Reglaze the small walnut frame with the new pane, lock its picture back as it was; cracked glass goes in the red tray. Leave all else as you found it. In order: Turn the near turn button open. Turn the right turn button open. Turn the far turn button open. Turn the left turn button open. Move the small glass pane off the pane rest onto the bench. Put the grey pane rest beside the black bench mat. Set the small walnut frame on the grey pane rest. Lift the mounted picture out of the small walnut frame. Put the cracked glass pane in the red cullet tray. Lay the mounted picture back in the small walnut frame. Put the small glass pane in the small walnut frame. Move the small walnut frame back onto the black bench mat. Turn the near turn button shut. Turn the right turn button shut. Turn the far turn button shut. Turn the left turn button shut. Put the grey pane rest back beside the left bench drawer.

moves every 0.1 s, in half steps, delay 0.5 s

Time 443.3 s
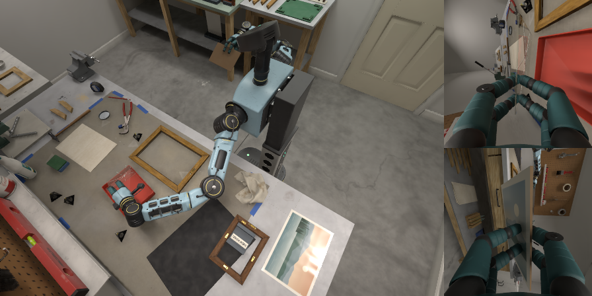C560 R492725554443517419490401486000t519499626i519510632m481511633r481500625e579722546 L368725329433536565526593475000t518508628i519497630m481496629r481507629e473713326

hold
Rt500510496i500458461m500457459r500521488
hold
L504498502
hold
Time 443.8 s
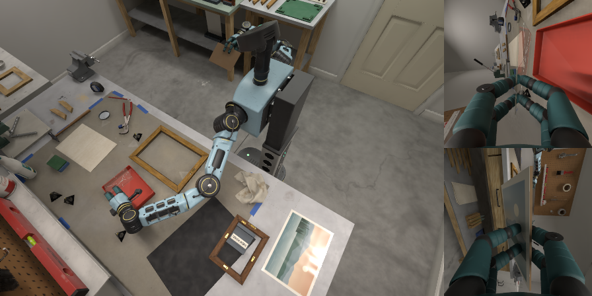C560 R492725554443517419490401486000t518499626i519510632m481511632r481500625e579722546 L367725326433537564527593475000t518508628i519497630m481496629r481507629e472712326

Ri500458460m500456458r500520489
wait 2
L510502498
Rt500509497i500457459m500456457r500519491 L516508495502500502500
L520528493502500504500i500540455r499472484
L518546493504500506500
L512564497506500506500
Ri500457458m500456456r500519491 L506572498508500506500
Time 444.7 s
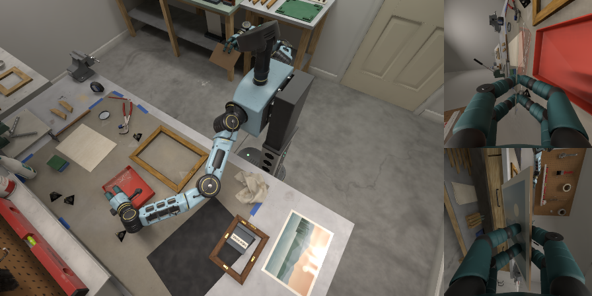C560 R492725554443517419490401486000t519498626i519510632m481511632r481500626e579722546 L368726326433537564527593475000t518508628i519497630m481496629r481507629e472712326

L500570502508500506500
L498564504508500506500
L498556506502500502500
Ri500457456m500457455 L500550504494500496500
L502544500485500485500
